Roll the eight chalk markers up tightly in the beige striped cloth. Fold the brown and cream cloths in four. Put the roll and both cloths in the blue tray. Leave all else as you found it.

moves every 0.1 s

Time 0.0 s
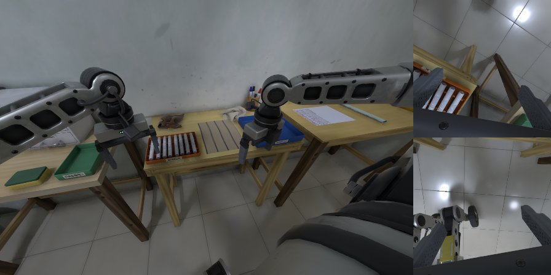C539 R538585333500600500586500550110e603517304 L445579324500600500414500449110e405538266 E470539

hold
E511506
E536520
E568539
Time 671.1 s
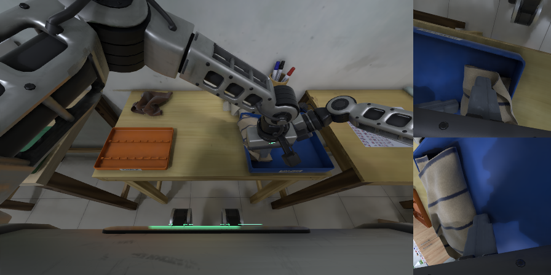C556 R557604318429571500571571500000e625539257 L547597297520598500402520499000e471512300 E500556

L495500500500500501500
L495500500
L495500500
L495500500
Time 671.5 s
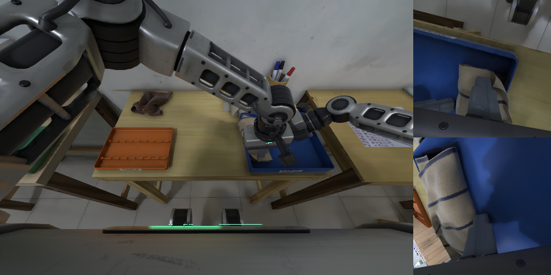C556 R557604318429571500571571500000e625539257 L545597297519598501402519499000e470511300 E500556

L496500500
L496500500500500501500
L495500500
L495500499
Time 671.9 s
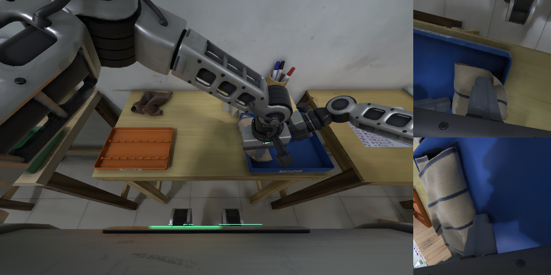C556 R557604318429571500571571500000e625539257 L543597297518598501402518499000e469511300 E500556

L495500499
L496500500
L496500500
L496500499
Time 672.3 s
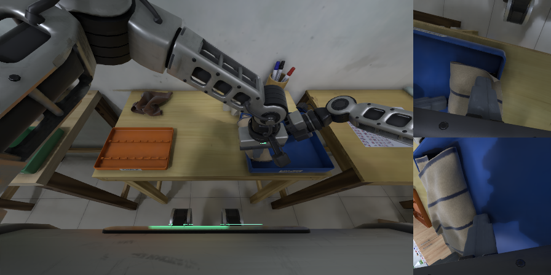C556 R557604318429571500571571500000e625539257 L541597297518598501402518499000e467510301 E500556

L496500500
L496500500
L496500500
L496500499
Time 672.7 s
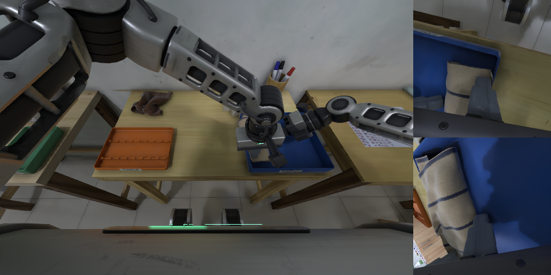C556 R557604318429571500571571500000e625539257 L539597297518598501402518499000e466509301 E500556

L496500499500500501500
L495500500
L494500500
L494501500
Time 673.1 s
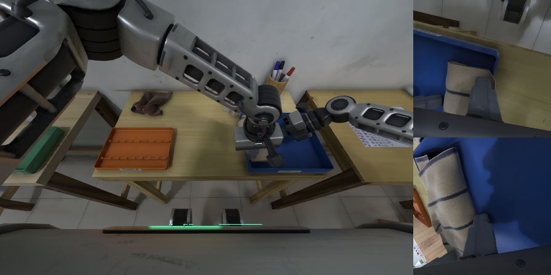C556 R557604317429570500570571500000e625539257 L538596297518598501402518499000e464509301 E500556

L494501500
L495501500
L495499500500500498500
L495496499500500496500
